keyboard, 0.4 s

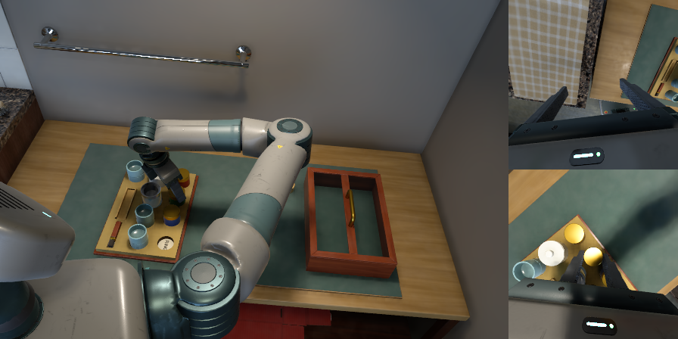R -151 945 781, 21 97 16, 62 0 -79, 45. L -678 735 720, 0 100 0, 96 0 27, 128. Base. Camera 1015, 6 73 68, 100 -8 0

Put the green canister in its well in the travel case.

R> z15
